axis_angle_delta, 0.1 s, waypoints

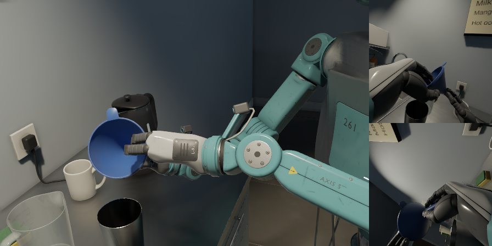R 671 -111 251, 35 70 62, 89 -45 0, 8, tips 15 34 124, 21 55 125, 4 59 126. L 649 -29 291, 25 -87 -42, -91 -7 -40, 24, tips 16 -27 124, 21 -65 125, 4 -67 125. Camera 759 522 600, -29 -85 -43, -93 36 -8

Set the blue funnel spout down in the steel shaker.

right position: 0.0 0.0 0.0; gripper: 0.0; thumb: -0.1 1.0 -0.3; index: 0.0 -0.3 -0.1; middle: 0.1 -0.7 -0.3
left position: 0.2 -0.2 0.0; rotation: 0.55 0.76 0.34 0.4; gripper: 1.5; thumb: 0.0 -0.4 0.0; index: 0.0 0.6 0.0; middle: 0.0 0.6 0.0
